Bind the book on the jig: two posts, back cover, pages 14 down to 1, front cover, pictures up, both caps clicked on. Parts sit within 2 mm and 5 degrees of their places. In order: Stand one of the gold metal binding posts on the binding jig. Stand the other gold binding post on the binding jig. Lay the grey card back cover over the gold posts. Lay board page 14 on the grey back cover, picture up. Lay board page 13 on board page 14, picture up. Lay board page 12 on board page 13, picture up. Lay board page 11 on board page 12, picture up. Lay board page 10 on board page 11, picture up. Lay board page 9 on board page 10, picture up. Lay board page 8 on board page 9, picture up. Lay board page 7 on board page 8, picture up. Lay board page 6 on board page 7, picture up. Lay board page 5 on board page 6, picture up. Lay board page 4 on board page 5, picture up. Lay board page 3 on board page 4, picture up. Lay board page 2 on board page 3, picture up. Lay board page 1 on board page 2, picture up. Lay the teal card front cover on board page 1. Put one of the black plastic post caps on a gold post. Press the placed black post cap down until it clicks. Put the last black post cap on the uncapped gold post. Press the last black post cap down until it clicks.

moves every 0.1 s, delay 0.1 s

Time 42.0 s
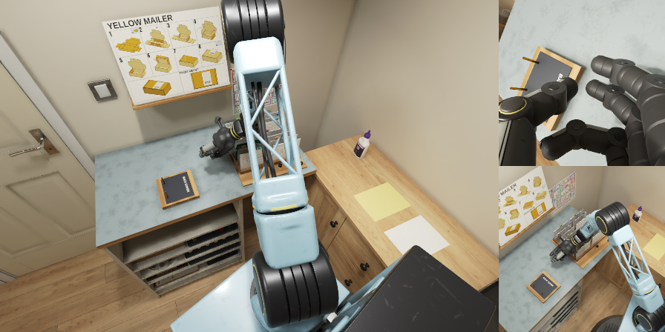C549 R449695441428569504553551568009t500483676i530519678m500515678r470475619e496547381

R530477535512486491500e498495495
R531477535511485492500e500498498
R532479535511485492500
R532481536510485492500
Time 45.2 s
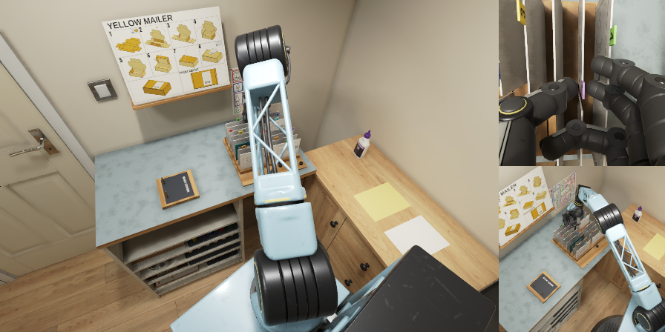C549 R500691491469595495467494594009t500483676i530519678m500515678r470475619e503568396

hold
hold
Rt500513496m500489496
Rm500485493
Rm500487493
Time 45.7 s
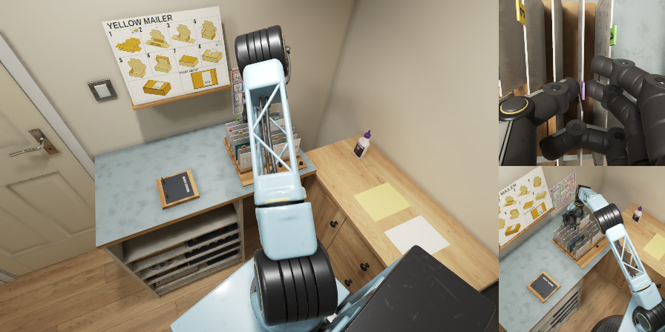C549 R500691491469595495467494594000t500488675i530519678m500510676r470475619e503568396

Rt500512494m500484491
Rt500517491m500481490
Rt500522488
Rt500525486
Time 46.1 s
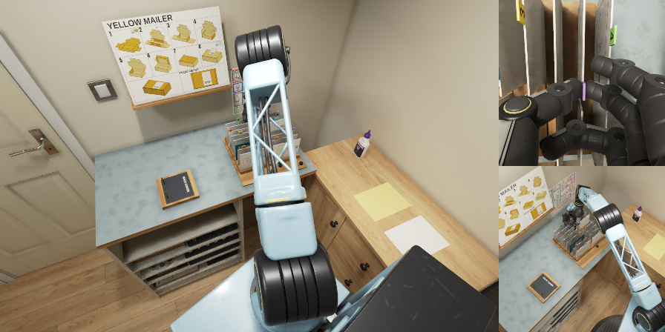C549 R500691491469595495467494594000t500491674i530519678m500510676r470475619e503568396

Rt500526485
Rt500526485
hold
hold
hold
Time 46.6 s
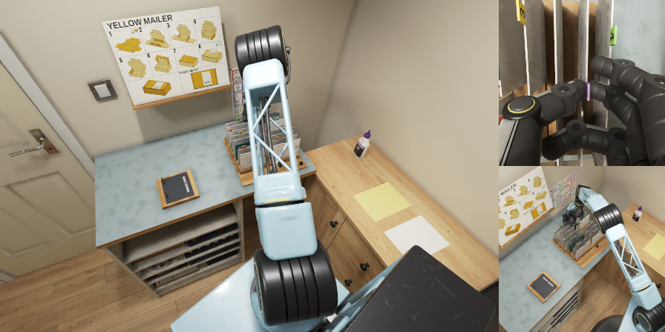C549 R500691491469595495467494594000t500496673i530519678m500515676r470475619e503568396

R500499498
R501497496
R501493497
R501488499
R500480500500502501500
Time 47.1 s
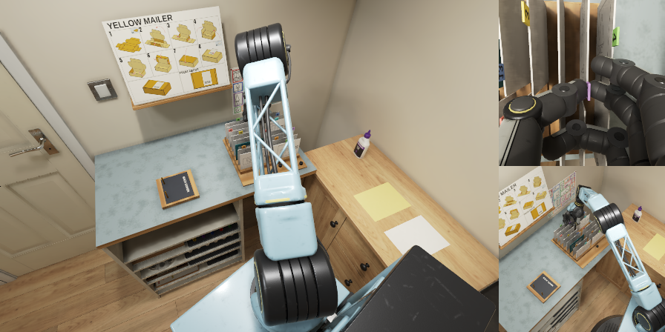C549 R500690490469595495468494594000t500496673i530519678m500515676r470475619e503566395

R499472499500505503500e500485491
R494473497499510506500
R485480495498514508500
R473486492498516510500
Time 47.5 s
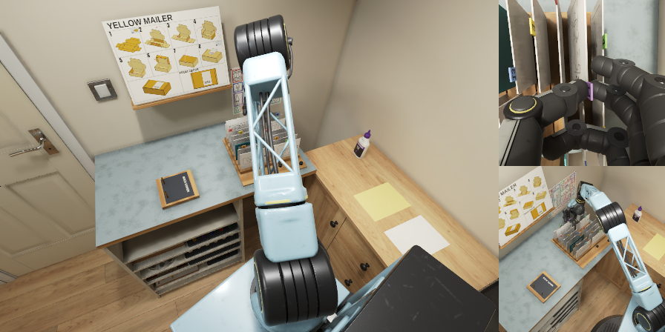C549 R500681490466594497472493596000t500497672i530519678m500516677r470475619e503561392

R464488489498516510500
R457489484497516511500
R455491481495516511500
R456493478494516511500
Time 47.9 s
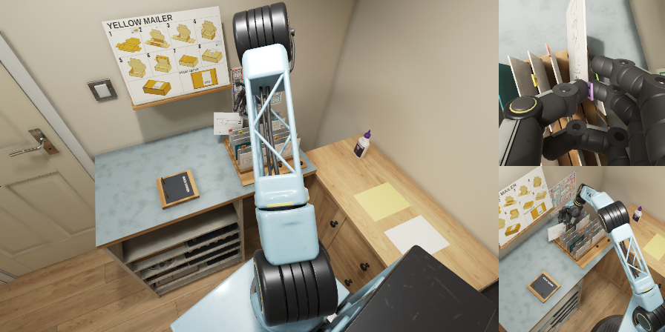C549 R485675486452588504498494600000t500497672i530519678m500516677r470475619e502553387

R456493475493515511500
R458495470492514511500e493482485
R460496467491514511500e494483485
R464496465490514511500e497484485
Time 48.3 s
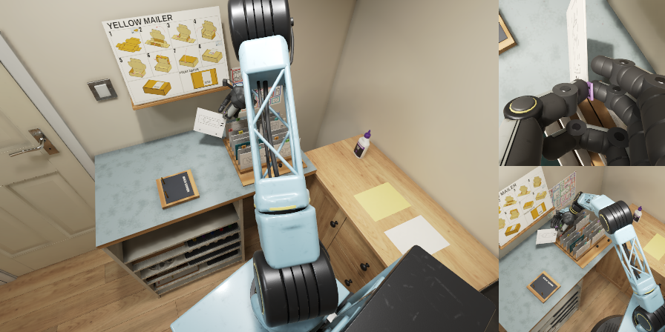C549 R469673478442581508517503598000t500497672i530519678m500516677r470475619e500545380

R466497462489513511500e499485485
R470498459488512511500e500486486
R472499456487511510500
R477500455486510509500
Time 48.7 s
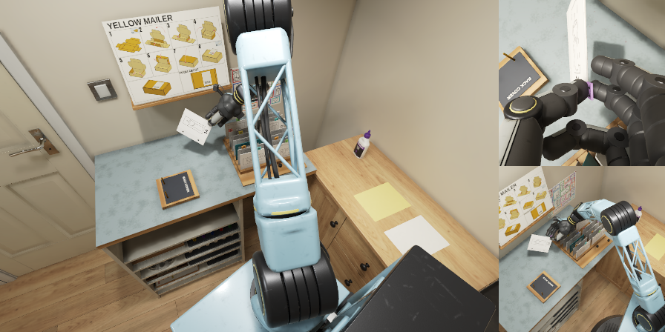C549 R453671461431572509536523591000t500497672i530519678m500516677r470475619e498539374

R479500454486510509500
R482501453485510508500
R484501452484509508500
R487501451484509508500
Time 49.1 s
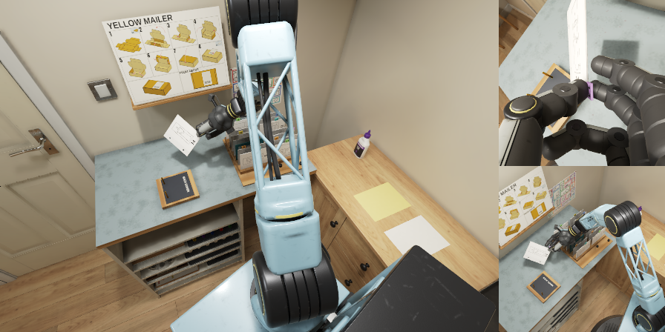C549 R445671445425565508544541580000t500497672i530519678m500516677r470475619e499534369

R489502451483509507500
R491502453483508507500
R493504455483507506500
R495508458483507506500
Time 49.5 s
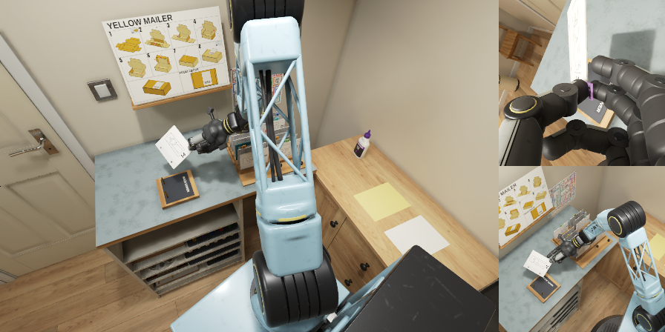C549 R439672423419558504548564559000t500497672i530519678m500516677r470475619e500530365

R496511461482507506500
R497516467482507505500e498511513
R497520475482507505500
R498526485482507505500
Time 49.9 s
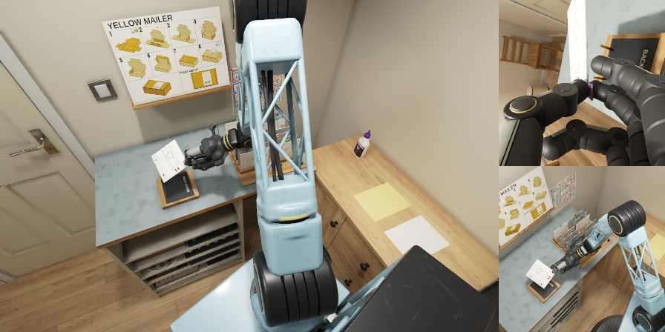C549 R437675409415552500548578539000t500497672i530519678m500516677r470475619e501532367

R500531493483506505500
R501536498487505503500
R501536500492503502500
R500528500496501501500
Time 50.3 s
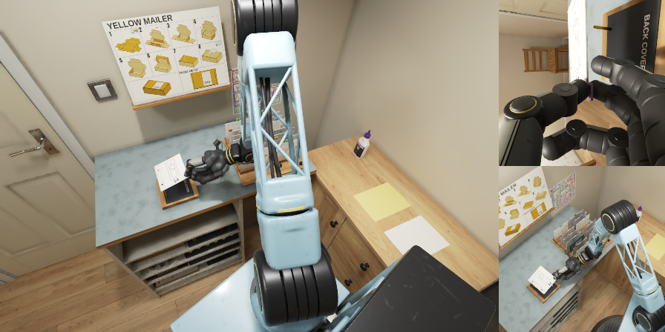C549 R436686403411546496545588515000t500497672i530519678m500516677r470475619e501544379

R500517500
R500507500
hold
hold
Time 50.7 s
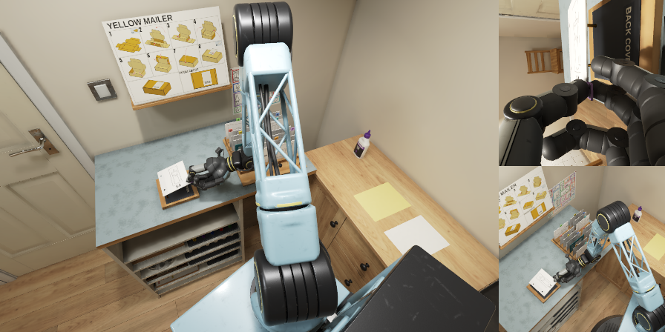C549 R436696403411544495544589509000t500497672i530519678m500516677r470475619e501552385

hold
hold
R499506500501501503500
R499511501501502506500
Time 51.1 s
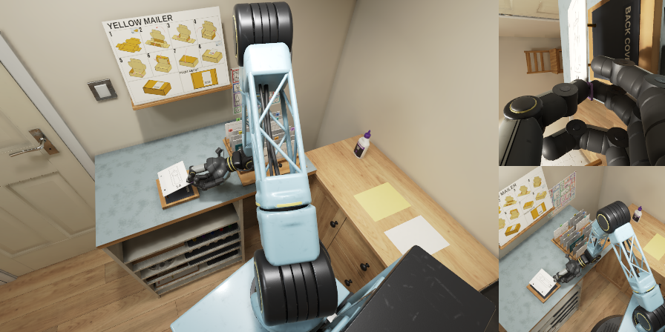C549 R436696403411545495544589509000t500497672i530519678m500516677r470475619e501552386

R500512501501501505500
R500508501
R500505499
R500506500
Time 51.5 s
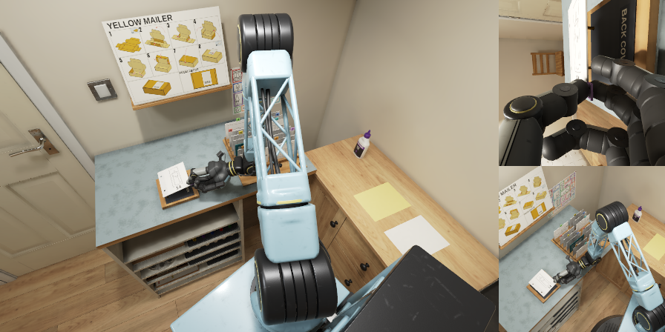C549 R436700403408540497539591510000t500497672i530519678m500516677r470475619e503558390

R500506500
R500507500
R500511499500501499500
R500515500
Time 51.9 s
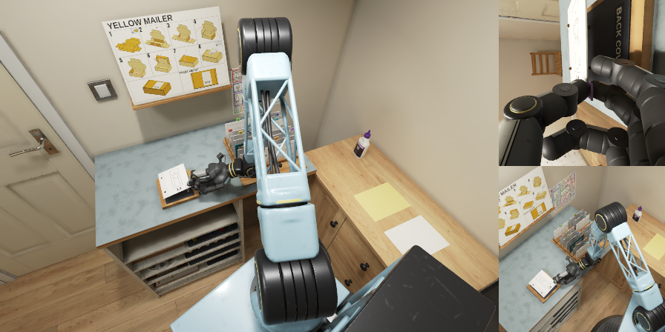C549 R436703403408540497539591510000t500497672i530519678m500516677r470475619e503560392

R500516500501500499500
R499514500501500499500e494511506
R500511499
R500507500500500499500
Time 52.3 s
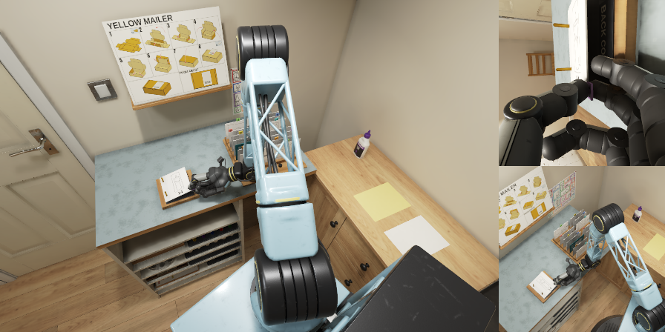C549 R436709403409541497541591511000t500497672i530519678m500516677r470475619e502565394

R500504500
R500502500t500498499
Rt500497498
Rt500498497
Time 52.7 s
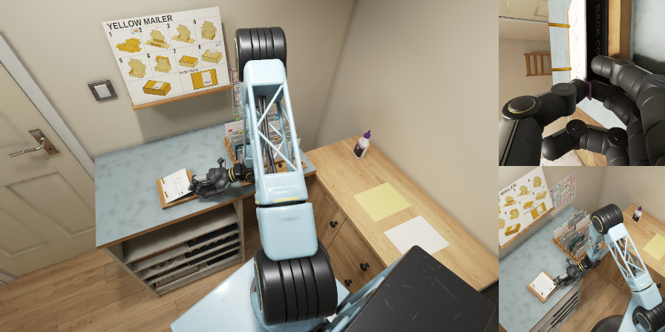C549 R436711404409542497542590511000t500495673i530519678m500515676r470475619e501566395

Rt500504495
Rt500507495m500488494
Rt500502497m500513503
Rt500501498m500516503
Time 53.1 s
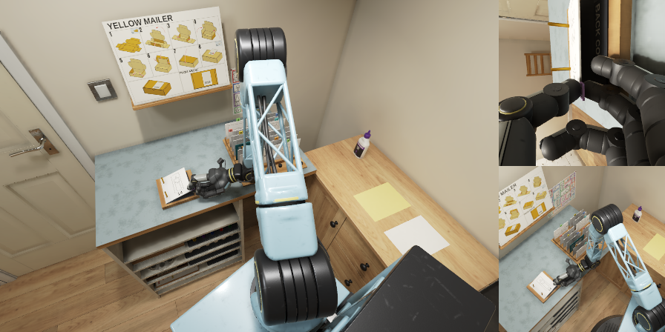C549 R436711403409542497541590511000t500488672i530519678m500508675r470475619e501567395

Rt500499500m500517503
Rt500497502m500517503
hold
Rt500499502m500513504
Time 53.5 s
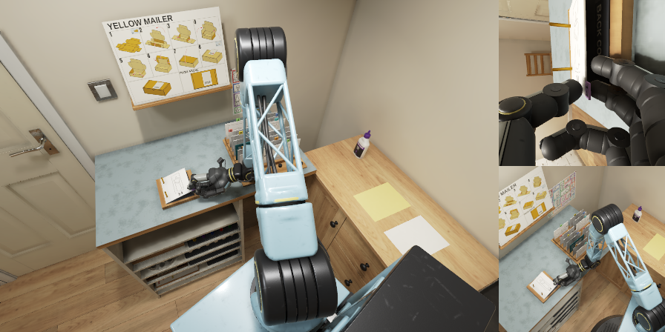C549 R436710404409542498541590511007t500488671i530519678m500518677r470475619e501566395

Rm500509504
Rm500505504
Rm500500502
Rm500497500
Rm500494498
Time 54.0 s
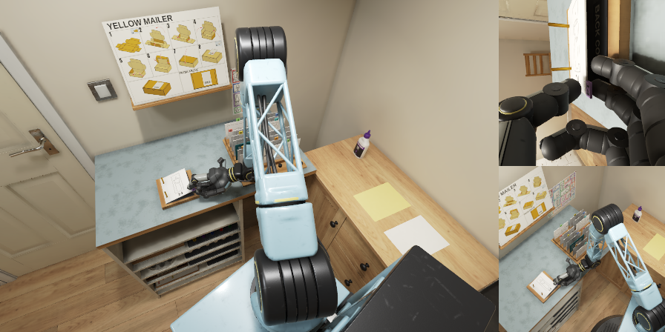C549 R436711404410543498542590511008t500487673i530519678m500518679r470475619e501566395

Rm500493496
Rm500495495
Rm500498496
Rm500503500
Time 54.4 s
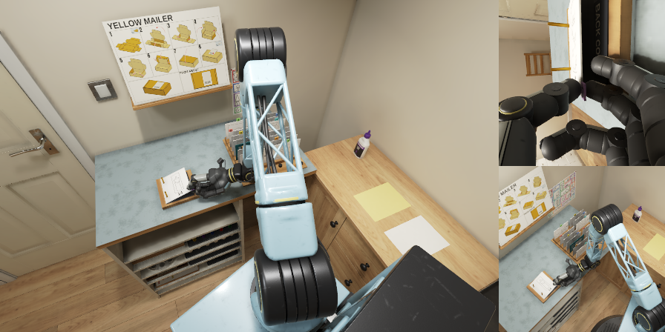C549 R436711403409542497542590511001t500487673i530519678m500511675r470475619e501567395

R501500500500500499500m500506503
R504501501500500498500m500509505
R507503503500500496500m500509505
R509504504501500493500m500509505
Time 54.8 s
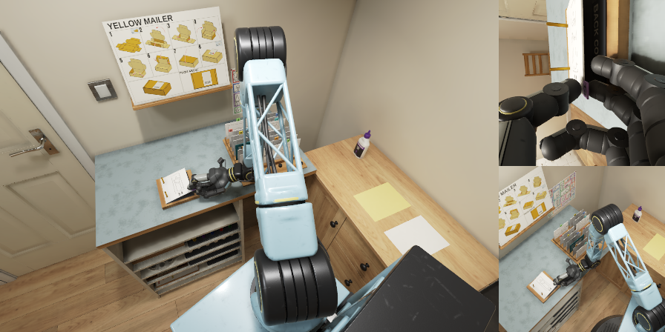C549 R437711404410544497543590511006t500487673i530519678m500517677r470475619e501566395

R512503506501499491500m500505502
R516501508502499489500m500502500
R519494512505497489500m500498497
R520483515510493490500t500499501m500495497
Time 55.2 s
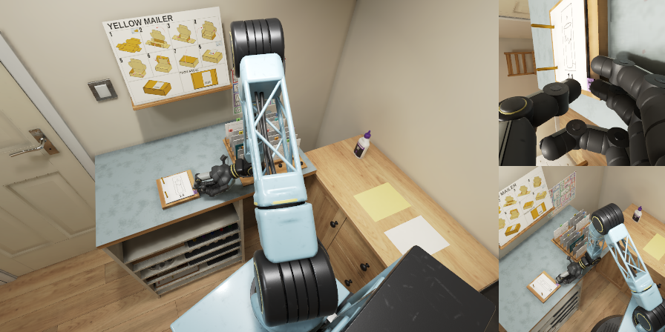C549 R441712406415553497552584512010t500487673i530519678m500520680r470475619e499561392

R520473517514490492500t500498502m500495499
R522469519515488493500t500497502
R524468521514487493500
R526468523514487493500t500498501
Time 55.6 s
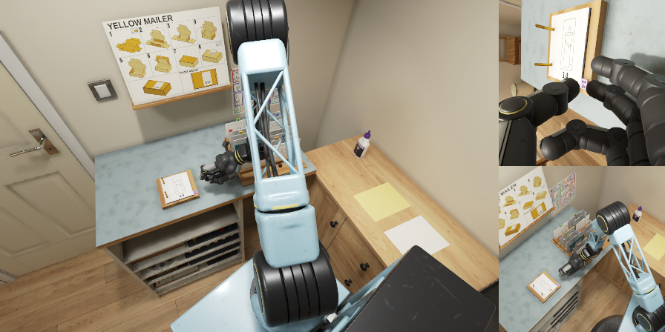C549 R451702413423564498559572536007t500485675i530519678m500515677r470475619e498549383

R526469523514487494500e501476477
R527470523514486494500
R527471523513486494500
R528472524513486493500m500500501
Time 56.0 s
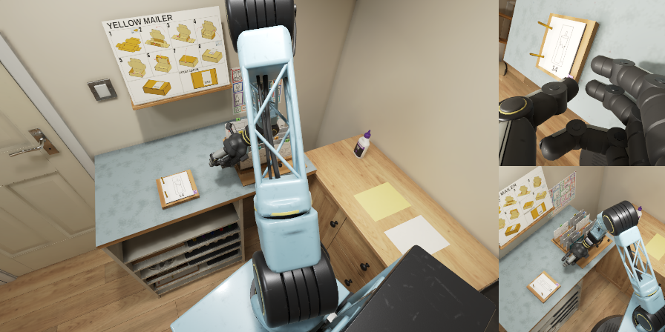C549 R462689423430571497556558560007t500484675i530519678m500515677r470475619e499538373

R528474524512485494500
R527475524512485494500
R527478524512485494500
R527480525512485494500
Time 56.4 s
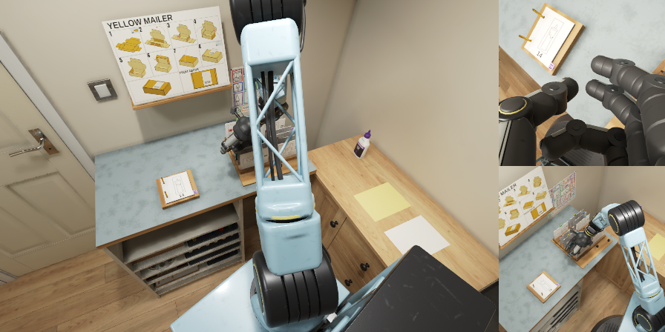C549 R474679432437578496546541579008t500484675i530519678m500515678r470475619e502533368

R526482525511484494500
R525485526511484494500
R524488526510484494500
R524492526510484494500
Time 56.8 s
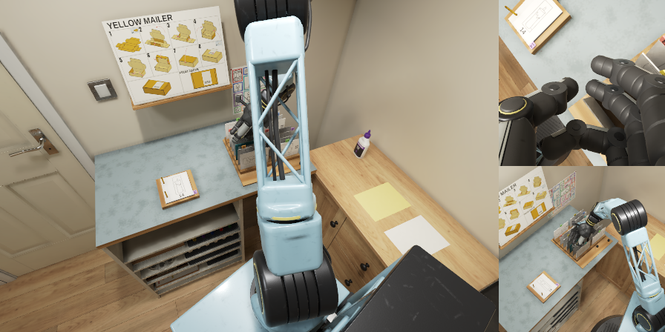C549 R485672442445583496530524592008t500484675i530519678m500515678r470475619e504531366

R522496527510484493500
R521501527510483493500e498510512
R519505526509483494500
R518510526508483494500
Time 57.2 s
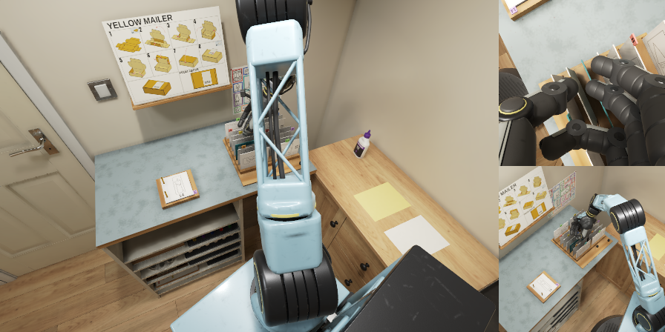C549 R494671453454589495508509599008t500484675i530519678m500515678r470475619e505534370

R517512525508483494500
R515513524508483494500
R512515521508483494500
R509517518507483494500
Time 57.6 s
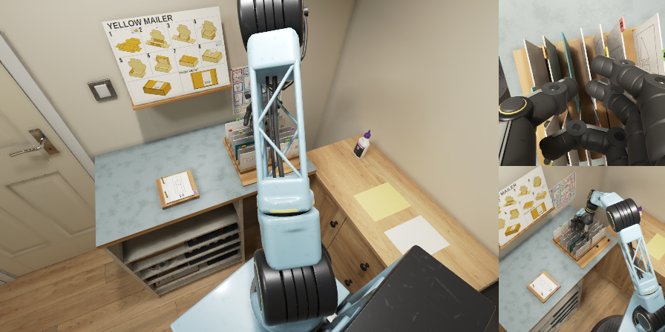C549 R501676463462592495484499599008t500484675i530519678m500515678r470475619e505541377

R506516512506486495500
R502513506504491497500
R501508501
R500504500
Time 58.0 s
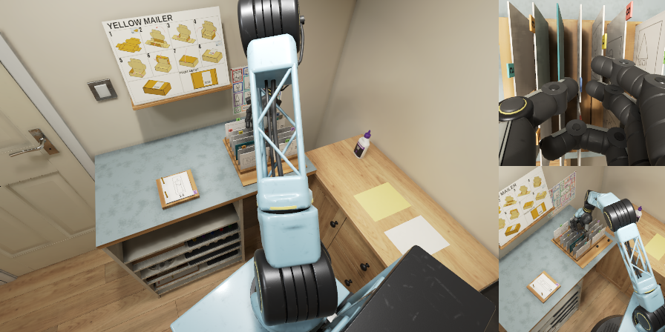C549 R504682467468595495468495595008t500484675i530519678m500515678r470475619e505546381

hold
hold
hold
R500504499
R499509499
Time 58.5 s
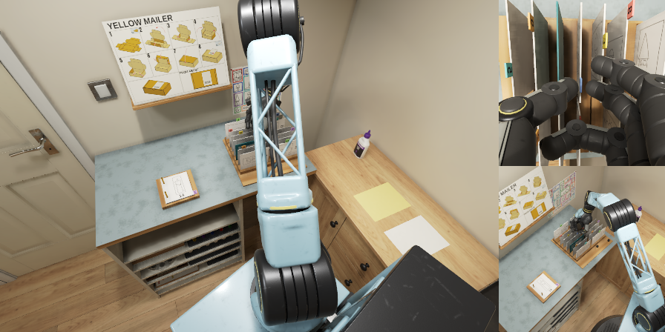C549 R504683467468595495467494594008t500484675i530519678m500515678r470475619e505546382

R499514499
R500515500
R500514500
R500510500
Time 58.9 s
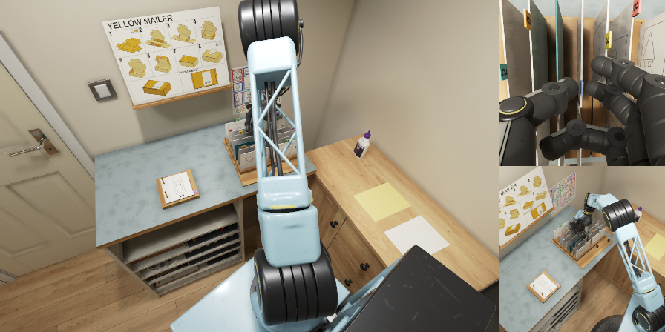C549 R503687467468595495467494594008t500484675i530519678m500515678r470475619e505548383

R500506500
R501503500
R501502500
hold
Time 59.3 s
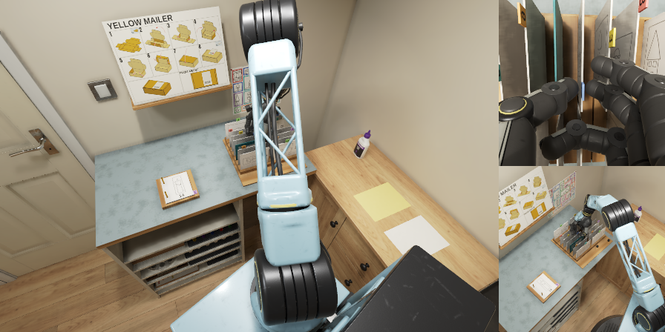C549 R503691467468595495467494594008t500484675i530519678m500515678r470475619e506550385

hold
hold
Rt500510497m500486493
hold
Rm500488494
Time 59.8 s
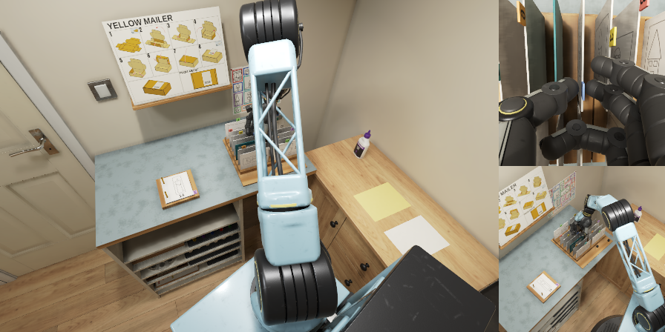C549 R503691467468595495467494594003t500485675i530519678m500511677r470475619e506550385

Rt500512496m500484491
Rt500514495m500482490
hold
hold
Rt500512495
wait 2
R500494500
R499487500
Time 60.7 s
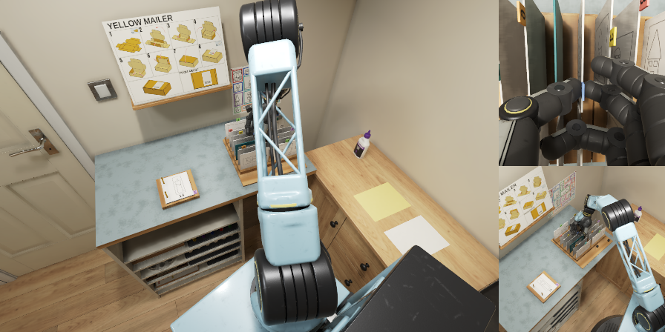C549 R503691467468595495467494594000t500490675i530519678m500510675r470475619e506550385

R499472500e494487489
R495461498
R481458491500501501500
R466464482500503502500
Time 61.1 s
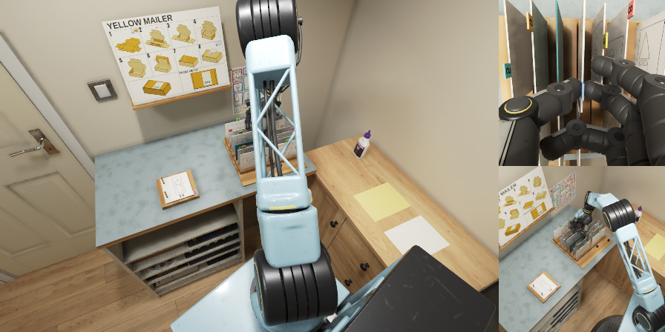C549 R503681467468595495468494594000t500490675i530519678m500510675r470475619e504545380

R457473478499509506500
R455480478498514510500
R458485480497516513500
R459487480497516513500
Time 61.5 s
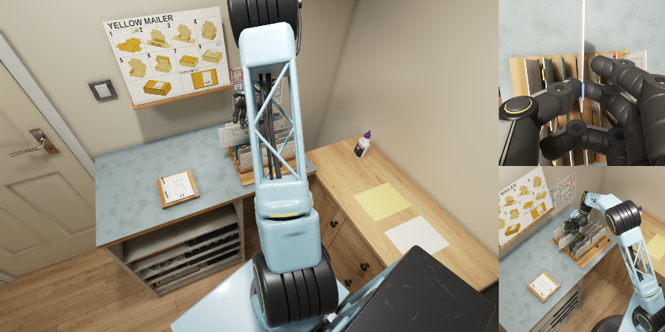C549 R488669460461592499479492597000t500490675i530519678m500510675r470475619e501535370

R460489480496516513500
R461491480495515514500
R464493480493514515500e502493491
R466494480492514515500
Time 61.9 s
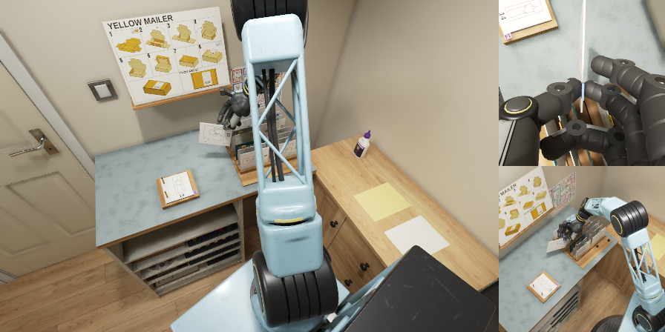C549 R473665453448585504499495600000t500490675i530519678m500510675r470475619e502529363

R467495479491513514500
R469496478490512514500
R472498478489512513500
R474501477488511513500
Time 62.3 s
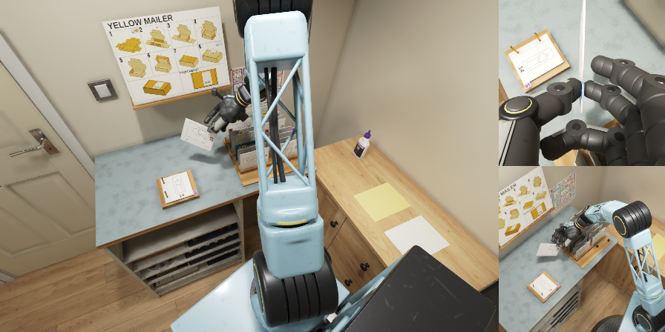C549 R456662443432573507520510598000t500490675i530519678m500510675r470475619e503527361

R476503476486510513500
R479505475485509512500
R480507474485509512500
R482508474485509511500
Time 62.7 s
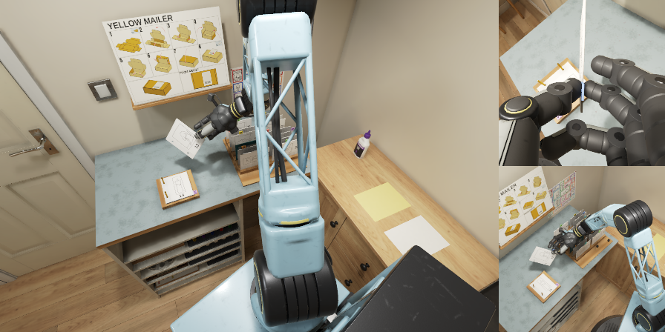C549 R447663435422562506530529591000t500490675i530519678m500510675r470475619e504527362

R485510473484508511500
R487512474483507510500
R488514474482506510500
R490514475482506509500
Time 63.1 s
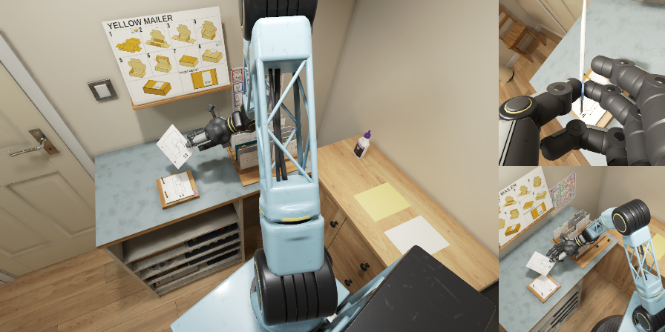C549 R440666424414551504534552578000t500490675i530519678m500510675r470475619e505531366

R493516476482505508500
R494516477482505508500
R496518480481505508500
R497520483481505508500
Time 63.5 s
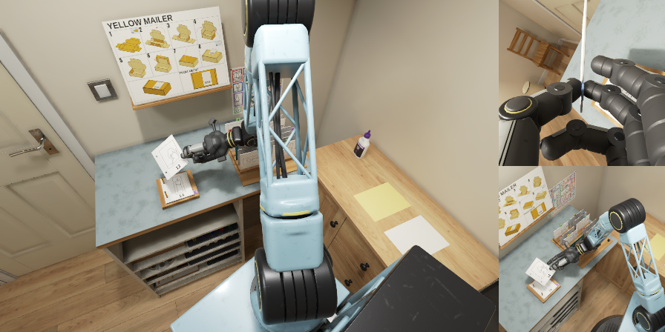C549 R436672415409541499532573560000t500490675i530519678m500510675r470475619e506537373

R499522489481504507500
R499524494481504507500e502533528
R500527498481503507500
R500530499481503506500
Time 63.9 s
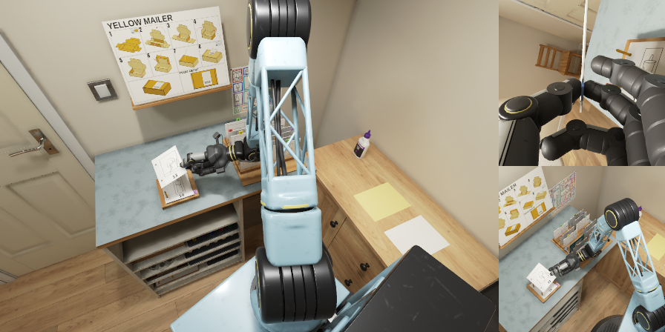C549 R434681408404529496526591532000t500490675i530519678m500510675r470475619e508548384

R501534500484503505500
R500534500488503504500
R499528500493502503500
R500518500
